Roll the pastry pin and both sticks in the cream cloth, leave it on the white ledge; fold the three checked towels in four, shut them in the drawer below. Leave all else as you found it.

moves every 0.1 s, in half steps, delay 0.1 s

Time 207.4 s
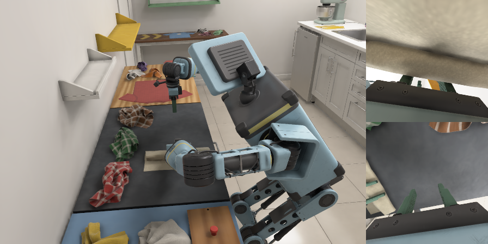C527 R483664607500600500493500600056e530625665 L486689559492543590400500492050e507636440

L500504500
L500506500
L500504498
L500502492
L500502488
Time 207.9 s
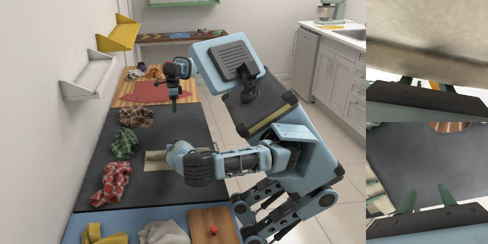C527 R483664607500600500493500600056e530625665 L486689559492543590400500492050e507636439

L502502488
L502502490
L500502490
L500502488
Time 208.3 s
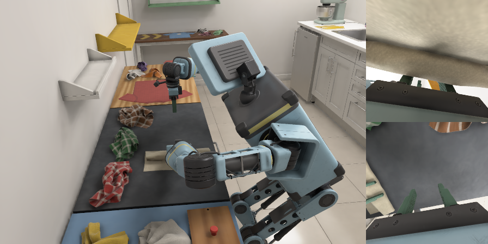C527 R483664607500600500493500600056e530625665 L487689557492543590400500492050e508637437

L500502488
L500502488
L502502488
L502500488
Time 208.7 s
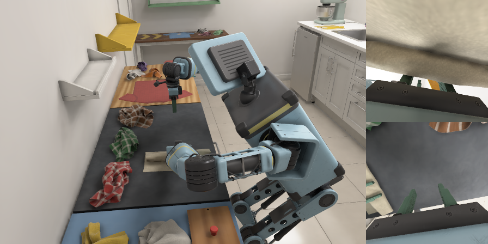C527 R483664607500600500493500600056e530625665 L487689554492543590400500492050e509637434

L500500490
L500502490
L500502488
L502500488
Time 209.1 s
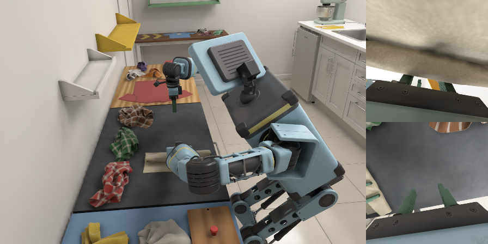C527 R483664607500600500493500600056e530625665 L487689552492543590400500492050e510638432

L502500490
L500502490
L500502490
L502502490
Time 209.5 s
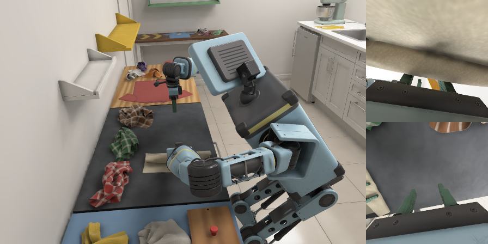C527 R483664607500600500493500600056e530625665 L487689550492543590400500492050e512639430

L502500490
L500500490
L500502488
hold
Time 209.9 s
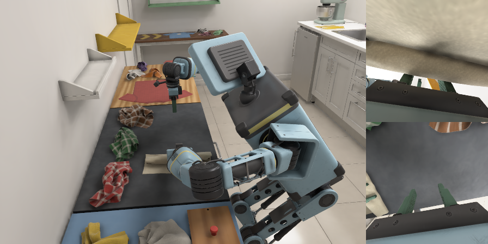C527 R483664607500600500493500600056e530625665 L487689548492543590400500492050e513639428

L500502496
hold
hold
hold
L500476500
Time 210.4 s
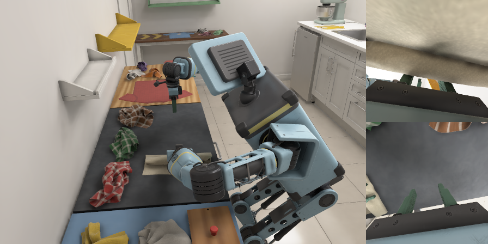C527 R483664607500600500493500600056e530625665 L488689547492543590400500492050e513640427

L500456500498500502500
L500456498490506506500
L502470496482512510503
L500478492478514513500
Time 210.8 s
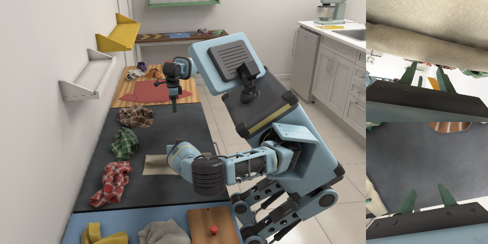C527 R483664607500600500493500600056e530625665 L488681547494547588400497495050e514629429

L500480488476514515500
L500480486474514513500
L502482484474516513503
L502486484474516513500
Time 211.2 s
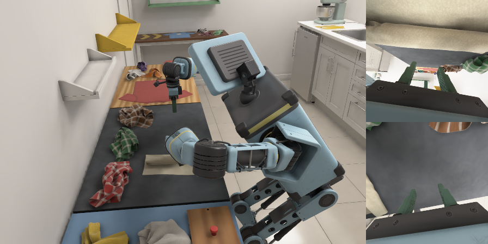C527 R483664607500600500493500600056e530625665 L488677544497563578401486508056e516618432

L500486482476514513500
L500488482476514513500
L500492484476516513503
L500496486474516513500e500482518
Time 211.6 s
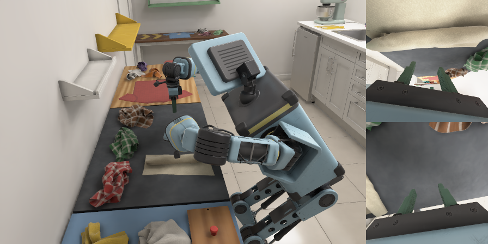C527 R483664607500600500493500600056e530625665 L488674540498576565405478522059e518610435

L498496488474514513500e496492516
L498498492478516511500e492502514
L500502494482520512503e488510514
L502504496484524510500
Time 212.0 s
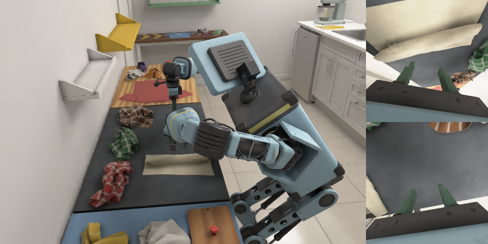C527 R483664607500600500493500600056e530625665 L488674537497586551411475538062e516610439

L500502498486526508500
L502500498486528508500
L502502496486528508504
L502502496488528508500
